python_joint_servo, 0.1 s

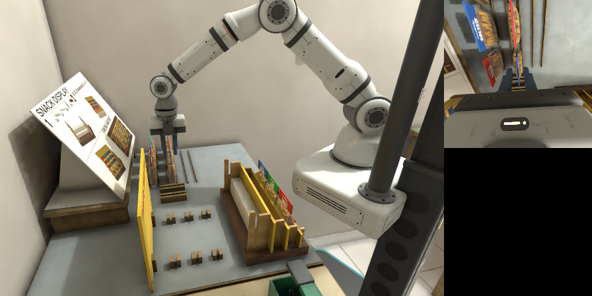R joints -49 43 85 0 52 74, 462 467 112, 0 0 -100, -42 -91 0, 23. Torso joints 495. Base. Camera -288 836 537, 70 -55 -45, -62 -79 0
arm.servo_j([-0.859, 0.750, 1.480, 0.002, 0.912, 1.294])
arm.gripper.move(0.023)
torso.move(0.495)
base.move(0.000, 0.000, 0.000)

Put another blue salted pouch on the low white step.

arm.servo_j([-0.859, 0.767, 1.487, 0.002, 0.887, 1.294])
